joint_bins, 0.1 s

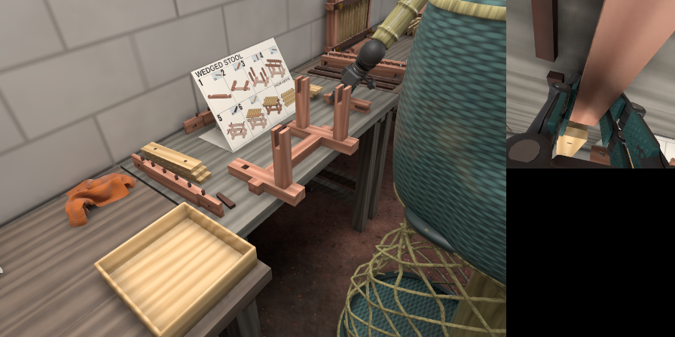R joints 131 47 18 132 -142 -37 -81, 637 -279 836, 52 8 -85, -15 99 1, 36. Torso joints 619. Base. Camera -180 743 1438, 67 -46 -59, -62 -78 -10

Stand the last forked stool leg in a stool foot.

135 127 126 129 134 130 125 58 129 128 128 128
